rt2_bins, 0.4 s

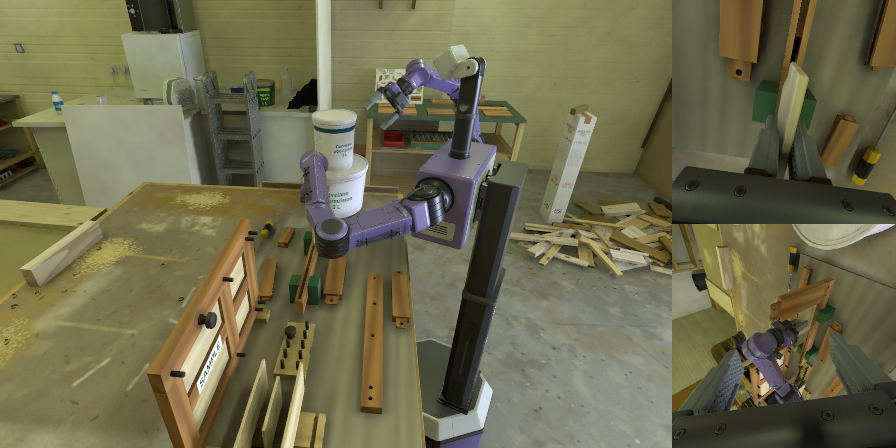R 376 -58 468, 46 59 -66, -45 -49 -75, 94. L 459 228 163, 0 0 -100, 91 41 0, 16. Base. Camera -209 1252 866, 43 -75 -51, -87 -50 0

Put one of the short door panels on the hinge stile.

0 128 128 128 128 128 128 0 128 129 120 128 128 128 255 128 128 128
